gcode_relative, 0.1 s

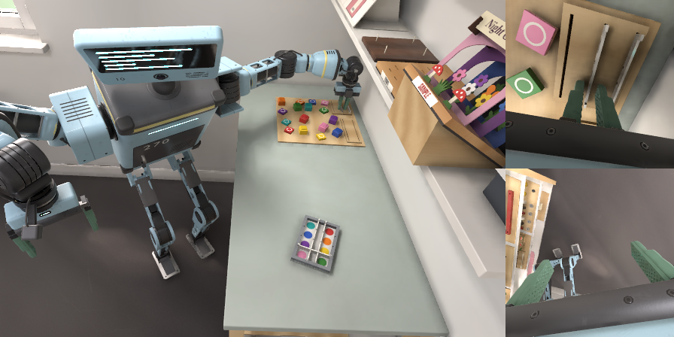R 466 -372 271, 0 0 -100, 0 -100 0, 110. L 169 847 30, 0 0 -100, 57 82 0, 17. Base. Camera 982 -276 856, -57 43 -70, 56 83 5

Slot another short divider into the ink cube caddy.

T2 G91 G1 X0.0 Y0.0 Z0.0 A0.0 B0.0 C0.0 S0.0
